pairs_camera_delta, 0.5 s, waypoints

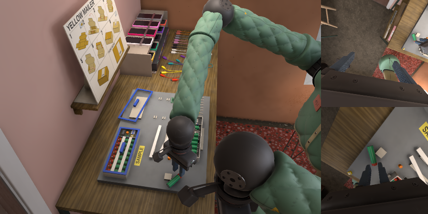R 65 225 945, 2 74 67, -69 -47 55, 21. L 129 236 543, 2 74 67, 4 -67 74, 110. Camera 865, -2 -74 -67

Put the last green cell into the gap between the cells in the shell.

R: position x=+0 y=+21 z=+18 rotation rx=+0.1 ry=+0.2 rz=+0.2 | L: position x=+0 y=+1 z=-1 rotation rx=+0.1 ry=+0.0 rz=+0.0
